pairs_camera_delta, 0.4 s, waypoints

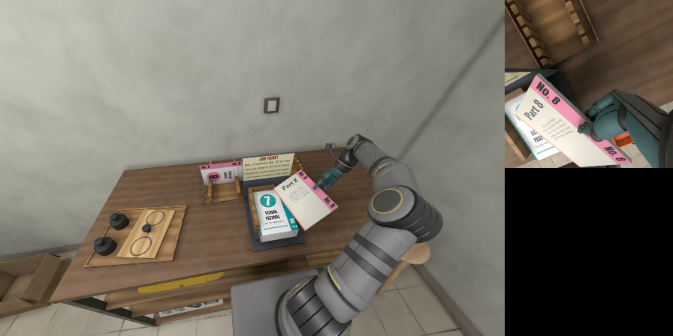R 252 81 671, -82 58 1, 39 55 74, 0, tips 13 32 104, 18 45 105, 5 46 105. Base. Camera 696, 0 -74 -67

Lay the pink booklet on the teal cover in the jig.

position x=-64 y=+59 z=-3 rotation rx=-5.9 ry=-0.1 rz=+27.0 grip=-1 thumb thumb_x=+7 thumb_y=+37 thumb_z=-24 index index_x=-2 index_y=-25 index_z=-15 middle middle_x=-1 middle_y=-14 middle_z=-8 | base forward=+0 left=+0 turn_left=+0.0
